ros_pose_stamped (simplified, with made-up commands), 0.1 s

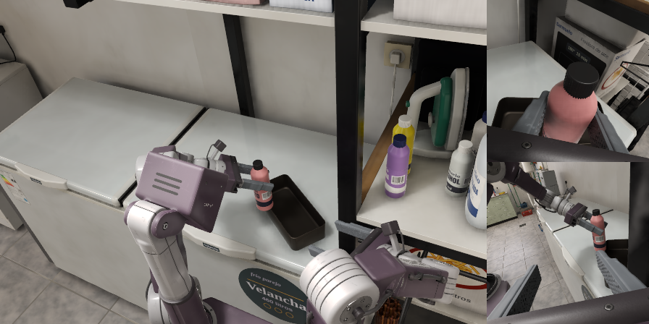R 311 -68 1239, 28 91 -32, 96 -29 0, 80. L 541 221 1103, 55 -66 -50, -77 -64 0, 50. Camera -311 -342 2102, 60 44 -67, 48 -86 -14
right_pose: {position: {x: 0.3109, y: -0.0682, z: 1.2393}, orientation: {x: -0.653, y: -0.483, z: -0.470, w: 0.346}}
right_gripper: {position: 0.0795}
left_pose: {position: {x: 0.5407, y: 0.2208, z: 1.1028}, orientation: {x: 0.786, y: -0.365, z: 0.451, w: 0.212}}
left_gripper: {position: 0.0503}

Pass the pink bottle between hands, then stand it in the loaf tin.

right_pose: {position: {x: 0.3114, y: -0.0686, z: 1.2391}, orientation: {x: -0.653, y: -0.483, z: -0.470, w: 0.347}}
left_pose: {position: {x: 0.5735, y: 0.1925, z: 1.0965}, orientation: {x: 0.796, y: -0.344, z: 0.456, w: 0.200}}
left_gripper: {position: 0.0400}
